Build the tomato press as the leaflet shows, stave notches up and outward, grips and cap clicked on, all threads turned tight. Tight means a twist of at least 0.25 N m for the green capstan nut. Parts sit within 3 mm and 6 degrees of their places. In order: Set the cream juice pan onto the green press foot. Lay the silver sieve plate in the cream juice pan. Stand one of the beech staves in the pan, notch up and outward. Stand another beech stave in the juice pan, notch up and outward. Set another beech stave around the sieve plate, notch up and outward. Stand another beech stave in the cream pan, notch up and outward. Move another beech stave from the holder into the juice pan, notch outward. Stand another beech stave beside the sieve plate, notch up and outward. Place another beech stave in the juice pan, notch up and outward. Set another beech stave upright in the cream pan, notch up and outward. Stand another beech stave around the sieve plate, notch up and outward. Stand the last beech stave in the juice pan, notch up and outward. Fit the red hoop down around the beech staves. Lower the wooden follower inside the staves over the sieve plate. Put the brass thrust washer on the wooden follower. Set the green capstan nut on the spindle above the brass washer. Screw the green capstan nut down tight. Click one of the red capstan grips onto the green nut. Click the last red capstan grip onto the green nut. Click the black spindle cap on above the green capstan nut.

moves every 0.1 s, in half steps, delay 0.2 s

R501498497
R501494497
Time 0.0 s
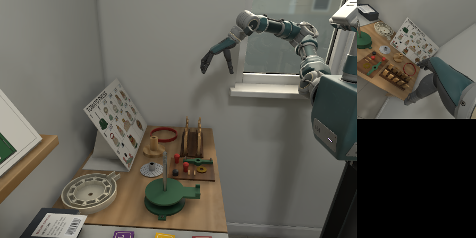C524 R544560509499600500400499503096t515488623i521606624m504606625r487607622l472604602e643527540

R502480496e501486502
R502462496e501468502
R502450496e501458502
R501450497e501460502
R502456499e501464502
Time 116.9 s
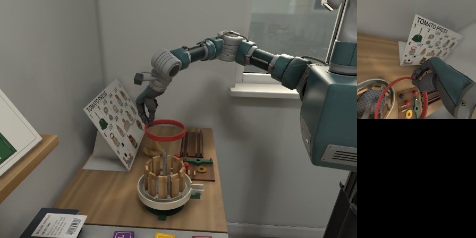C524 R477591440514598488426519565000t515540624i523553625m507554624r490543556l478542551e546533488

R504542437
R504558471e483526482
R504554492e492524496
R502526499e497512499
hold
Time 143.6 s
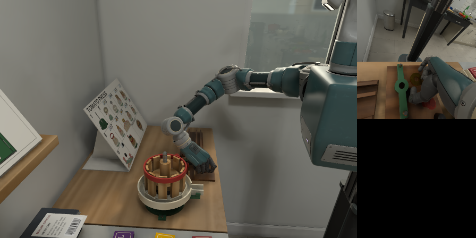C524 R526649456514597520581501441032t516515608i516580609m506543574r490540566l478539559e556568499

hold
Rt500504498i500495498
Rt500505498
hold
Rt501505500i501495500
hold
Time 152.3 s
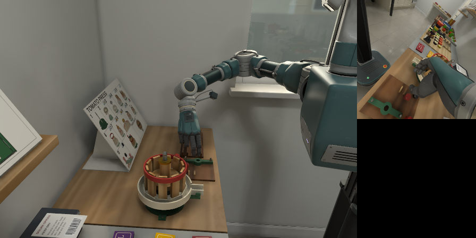C524 R519621449509600499499499400045t515518624i524578625m506578625r490540566l479539559e578555515

R523560574502508511500e560514517
R521552560501506509500
R516538545503504508500
R509520520
R502506506
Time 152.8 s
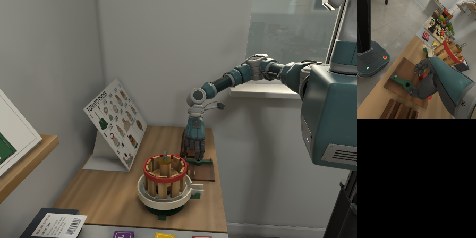C524 R524635466500600500493500400050t515514624i524580625m506579625r490540566l479539560e592559519

R501500497
hold
hold
hold
R502518499t500507500i500495500m500494500
R502536499t500512500i500489500m500489500
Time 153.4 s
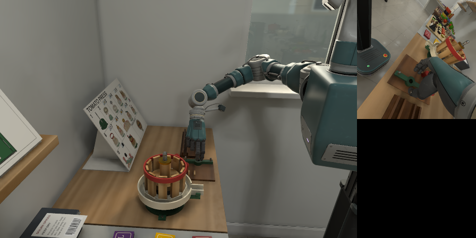C524 R524636468499600501493501400050t515514624i524580625m506579625r490540566l479539560e593559519

R502542499t500512500i500488500m500488500
R501532497t500501500i500499500m500499500
R501518497t500506499i500498500m500497499r500500499l500500499
Rt500507498r500500497l500500498
Rt500508498i500496499m500495498l501500497
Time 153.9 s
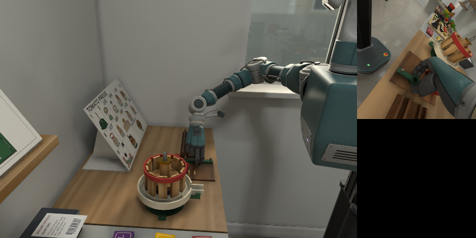C524 R524644468500600501493501400031t515524624i524571625m506570625r490540566l479539559e591563519

R502494496t500509498i499496499m500494498r500500497
R501470497t500510498m500493498r500500497l501501498
R498442494500504500500t501511498i499496499l500501498e513478505
R489424481500522500500t501512497m499492498r500501498e520468508
R483418463500544500500t501513497i500495499r500501498l500500498e519466507
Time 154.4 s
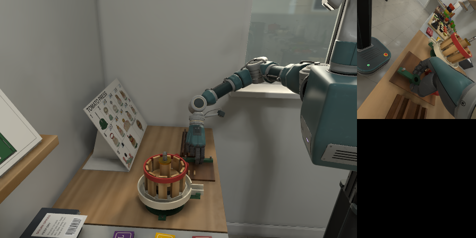C524 R524639467499600501492500400027t515526624i523568625m507569625r490540561l479540555e592561519

R474416450500558500500t501514496i500494499m500491497r500501498l500501498e515470504
R469418446500564500500t501516496m500490497r500501498e507468503
R468420445500564500500t501517495i499493498m500489496r500501498l500501498e497466499
R469420444498566501500t501518495e489462498
R469420444498566501500m500488496r499501498
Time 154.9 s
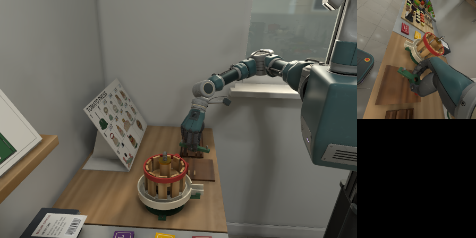C524 R517618456500600501447501415026t516527624i524567625m506569625r490542558l478541553e595552520

R469424444498564501500
R465430437500558500500
R459436429500552500500
R452450419500540500500
R450466411500528500500e397470447
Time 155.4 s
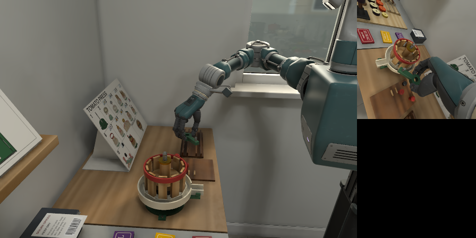C524 R507598439499600500410500457025t516527624i524566625m506568625r490542557l478541552e581542516

R447482408500516500500e398476438
R448492409e409484436
R455498419e425494442
R464500435e444498453
R480498460e468498471
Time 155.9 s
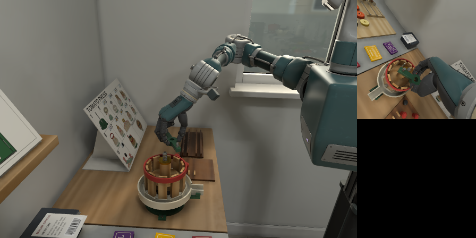C524 R494595419500600501406500466025t516527624i524566625m506568626r490542557l478541552e556537500

R494498484
hold
hold
R502506496502498503500
R501512494506496506500
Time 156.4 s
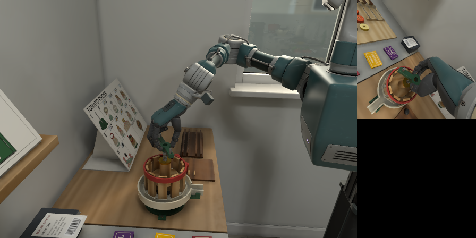C524 R492595414499600500406500466025t516527624i524566625m506568626r490542557l478541552e552537496

R502516496
R502514496
R503514498
R503512498
R502508499
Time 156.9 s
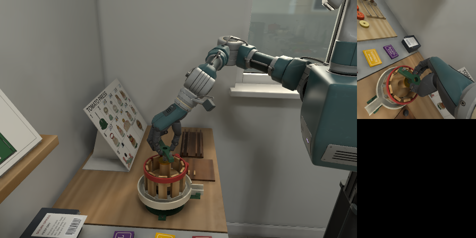C524 R491599414497600503407498465025t516527624i524566625m506568626r490542557l478541552e551538496

hold
R502502499
hold
R502502499500508500500
R502502499500540500500
R500500500500574500500e464490457
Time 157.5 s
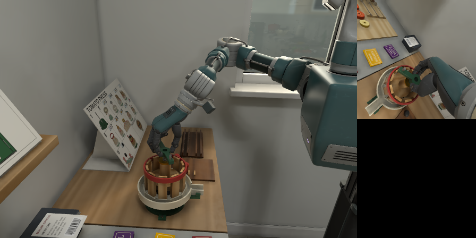C524 R491600414497600503406498466025t516527624i524567625m506569626r490542557l478541552e551539496

R500500500500594500500t500517495m499487495r500501499l500500499
R500500500502598499500
R501500502502598499500e447498422
R502500503502592499500
R504500502503560501500
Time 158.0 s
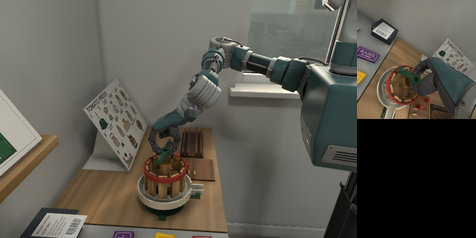C524 R491600414500600503409499541025t516527624i524567625m506569625r490543556l478542551e539538481

hold
R507500503500504500500
Rt498518495
hold
Rt498513496i499495499m500490496
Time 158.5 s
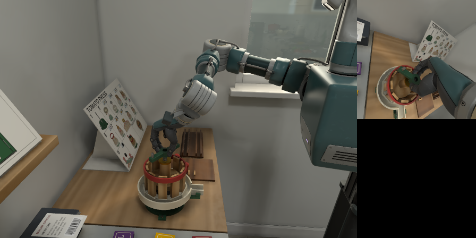C524 R491600414500600503423499564025t517527624i524567625m506568625r490543556l478541551e536539474

R504500502t499504499i500498500m500497499
R504498502t500499500i500501500m500501500
Rt500499500i500501500m500501500
R503498501t499499500i499502500m500502500
R502496499t499498500i500502500m500503500
R501494497t499495500i500505500m500506500r500499501l500499501
R501484497t498491500i500508500m500507500r500500503
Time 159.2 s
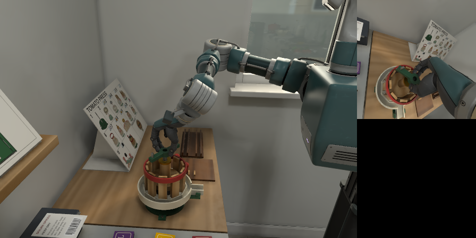C524 R491600415501600503423499564032t517524624i524571625m506571626r490543556l478541551e536538475

R501474497t498493500i499506500r500499505l501498505
R502468496r500499503l501499504
R502470496r500498506
R501480497l500500502
Rr500498503
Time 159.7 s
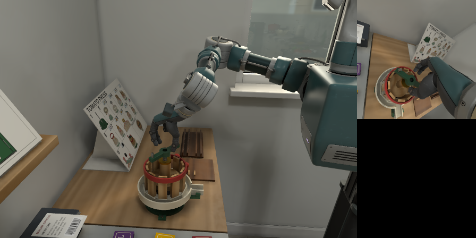C524 R491594414501600503423499564047t515516624i524578625m506578626r490541562l478540555e537536475

Rr500500502l500500502
hold
Rl501500502
Rt516508501i501511500m500504501r500500502
Rt540527494i502533495m500518502r500498515l501497506
Rt551549478i503553481m499552494r497523546l497506529
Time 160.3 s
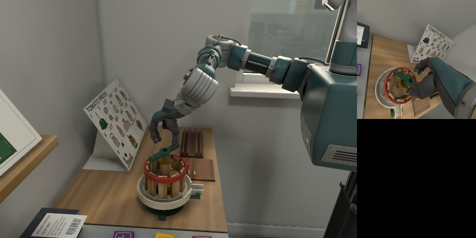C524 R491593414501600503423499564048t519517625i524581625m506579626r490540566l479539559e537535475

Rt535563461i502546477m498558485r493575547l487541544
Rt500563455m498544480r493603511l478577522
Rt485541470i500510492m499520486l485574495
Rt490517487i500506494m500510491r500524487l495533489
Rt497501501i496493507m500499501r500501499l500507495
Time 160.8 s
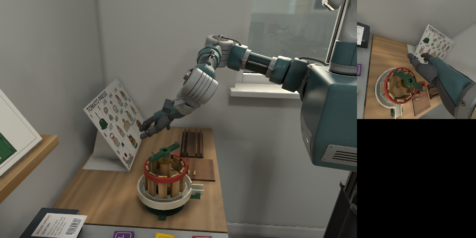C524 R491593414501600503423499563029t563598577i527638602m504645610r483637606l459609597e537535475

Rt498485510i491464524m499462518r501479512l501493505
Rt488471513i490431527m500413506r504431510l507463512
Rt476460507i495422513m502408468r506408476l515430492
Rt469459495i499449501m502442450r506432451l515436465
Rt477471492m502482464r503474459l507465461
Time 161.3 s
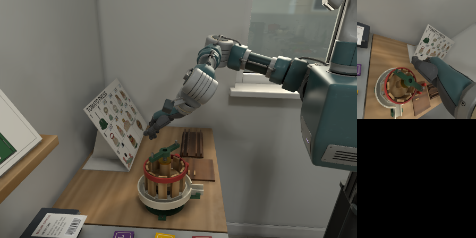C524 R491593414501600503423499564000t545575589i516574629m504562611r487566612l471572603e537535475

Rt487484495i500495499l506494475
Ri500497499m500499496r500499493
R504498495t498497499i501496499r500500495l501501496e501494497
R509500477498500501500i501496499e494494484
R515502458i501497499
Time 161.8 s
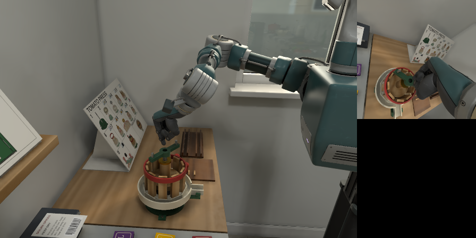C524 R491593414501600503423499564000t522545581i517550625m506543574r490540567l478539560e537535475

R516508448497500502500
R514516452497500502500
R504528471
R494534487i500499500
R479526497
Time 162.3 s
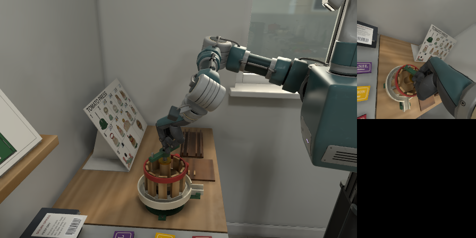C524 R494597404499600501423499564000t521544580i518547624m506543574r490540566l478539560e533537468

R467510505i499500500
R459502521
R460500537e511498527
R475500553i500502501e518496541
R494500562e525496551
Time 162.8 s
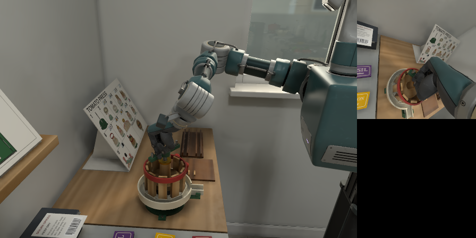C524 R485600408500600500423500563000t521544580i518545624m506543574r490540566l478539560e533539469

R520502559i499503501
R540500548i499503501
R555500528500500500500i499503501
R562500506
R560500479
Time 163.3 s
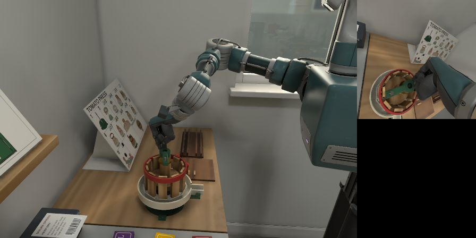C524 R490600421499600500423499564000t521544580i517550625m506543574r490540566l478539560e540538482

R551500458e486494476
R531502443i500497499
R512502436
R487502438i501496499
R467500447
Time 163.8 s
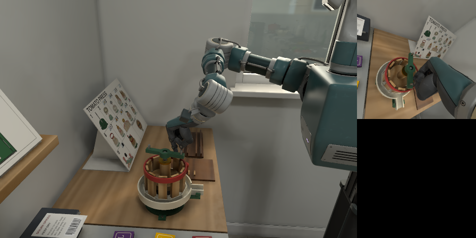C524 R501600412499600500423499563000t521544580i517550625m506543574r490540566l478539560e536538475

R449500467i500497499
R441502487
R443502512e500500500
R451500531i500501500e508498519
R469500550e515496533
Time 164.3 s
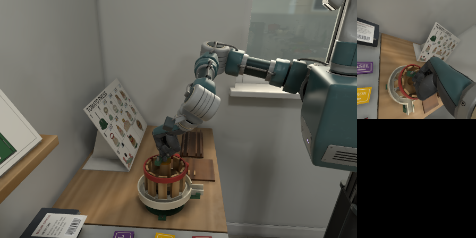C524 R488601405500600500423500563000t521544580i518545624m506543574r490540566l478539560e532540467

R487502559
R514500560i499505502
R536500553i499505502
R552500535
R562500514
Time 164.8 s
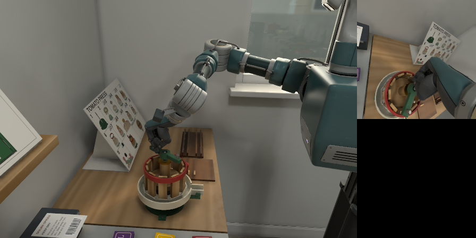C524 R487601419499600500423500563000t521544580i517548624m506543574r490540566l478539560e538539479

R560500486i500501500
R554502466i500499500e490494482
R536502447
R520500436i500497499
R492500435i500497499
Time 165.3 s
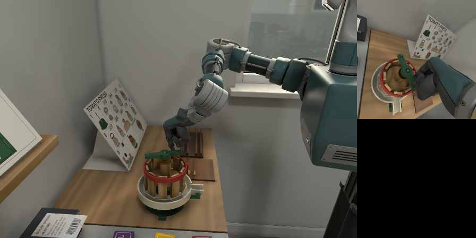C524 R500601416499600500423499564000t521544580i516553626m506543574r490540566l478539560e538538479

R476500444i500497499
R479502466i500496499
Ri501496499
Ri501496498
Ri500498499
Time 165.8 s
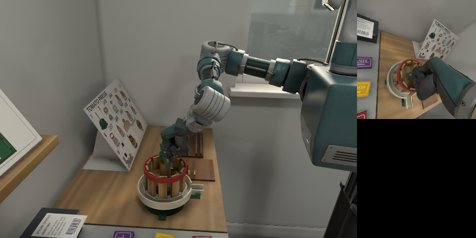C524 R497602405500600500423499563000t521544580i517548624m506543574r490540566l478539560e533540469

Ri500502501
Ri500500501
R487500495i500501501
R462500490
R445500496
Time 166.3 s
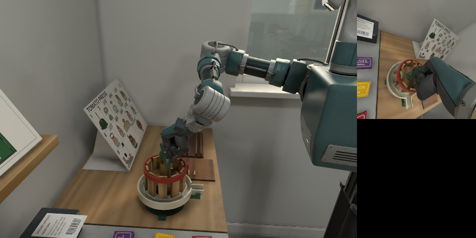C524 R496602405499600500423499563000t521544580i518546624m506543574r490540566l478539560e533540469

R441500513e501498502
R454502536i499501500
R473500552
R494500559
R519500560
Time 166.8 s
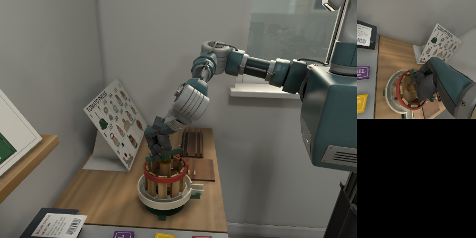C524 R484602411500600500423500563000t521544580i518544623m506543574r490540566l478539560e534540471

R540500548i499503501
R557502531i499503501e524494539
R562502506i499503501e513494520
R561502483e502494503
R550500459i500499500
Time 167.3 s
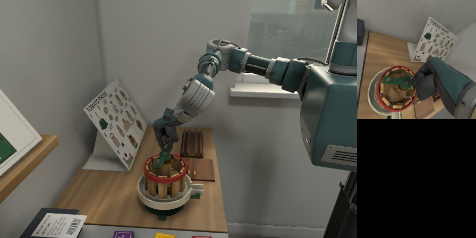C524 R494603422499600500423499564000t521544580i517551625m506543574r490540566l478539560e540539482

R534500443i500497499
R512500436
R491502436i501495498
R468502449
R451500463i499502500
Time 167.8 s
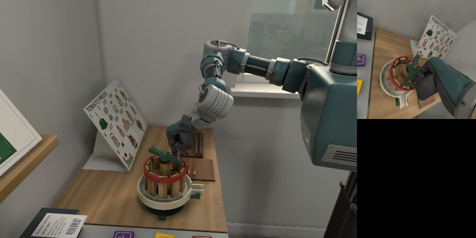C524 R500603409499600500423499564000t521544580i517549625m506543574r490540566l478539560e534540472

R442500486i499503501
R441500509i500498499e498498494
R451502531i501495499
R465502548i500499500
R487502559i500498499
